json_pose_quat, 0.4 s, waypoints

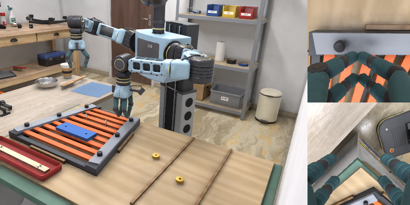R 400 -240 198, 0 0 -100, -94 34 0, 60, tips 19 -38 131, 19 38 131, -19 37 131, -19 -38 131. L 391 237 94, 1 1 -100, 80 61 1, 0, tips 19 5 130, 19 -8 131, -19 -7 130, -19 6 130. Base. Camera 914 1172 587, -54 -75 -38, -82 57 4
{"right": {"position": [0.400, -0.240, 0.198], "rotation": [0.001, -0.575, 0.818, 0.000], "gripper": 0.060, "thumb": [0.019, -0.038, 0.131], "index": [0.019, 0.038, 0.131], "middle": [-0.019, 0.037, 0.131], "ring": [-0.019, -0.038, 0.131]}, "left": {"position": [0.391, 0.237, 0.094], "rotation": [0.003, 0.444, 0.896, 0.006], "gripper": 0.000, "thumb": [0.019, 0.005, 0.130], "index": [0.019, -0.008, 0.131], "middle": [-0.019, -0.007, 0.130], "ring": [-0.019, 0.006, 0.130]}, "base": [0.000, 0.000, 0.000]}

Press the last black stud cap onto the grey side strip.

{"right": {"index": [0.019, 0.038, 0.132], "middle": [-0.019, 0.038, 0.131]}, "left": {"position": [0.364, 0.220, 0.078], "rotation": [-0.001, 0.444, 0.896, 0.001], "thumb": [0.019, 0.003, 0.129], "index": [0.019, -0.004, 0.129], "middle": [-0.019, -0.004, 0.129], "ring": [-0.019, 0.003, 0.129]}}
